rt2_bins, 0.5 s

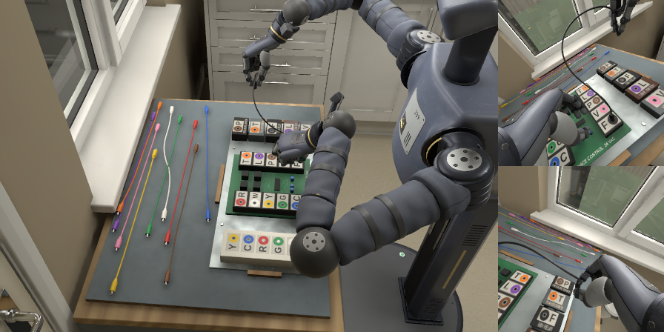R 507 -227 188, -1 28 -96, 100 -6 -3, 0, tips 15 38 124, 16 59 126, 6 45 63, -11 43 56, -22 42 51. L 392 -5 108, -5 -25 -97, -98 19 0, 22, tips 15 -28 125, 24 -66 125, 6 -66 125, -10 -40 66, -21 -40 59. Base. Camera 445 889 977, 5 -70 -71, -100 -8 1

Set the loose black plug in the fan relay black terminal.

0 98 146 96 173 119 135 255 128 128 128 128 128 128 128 128 128 128 128 128 128 128 128 128 128 128 128 128 128 194 128 128 128 128 128 128 128 128 128 128 128 128 128 128 128 128 128 128
